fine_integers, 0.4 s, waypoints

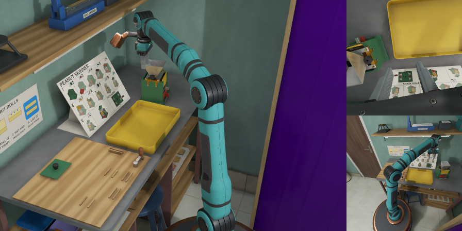R 616 368 293, 0 -1 -100, -98 19 0, 45. Base. Camera -1182 163 1146, 84 3 -54, 5 -100 2
61636,36781,29288,19935,-24234,60,4488,0,0,0

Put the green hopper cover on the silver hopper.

43356,41800,24515,19413,-24677,-38,4488,14,-12,0
